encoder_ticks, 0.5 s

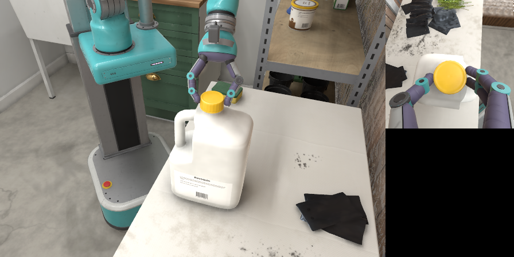R joints -17 48 53 -55 68 138, 664 63 268, 52 -37 -77, -58 -82 0, 44, tips 0 -29 122, 10 29 123, -10 29 123. Torso joints 575. Camera 1078 -180 606, -68 33 -66, 43 90 0
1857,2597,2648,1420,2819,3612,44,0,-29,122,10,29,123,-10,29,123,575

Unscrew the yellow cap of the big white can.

1919,2489,2849,1627,2527,3405,27,0,-17,120,10,20,122,-10,19,122,575
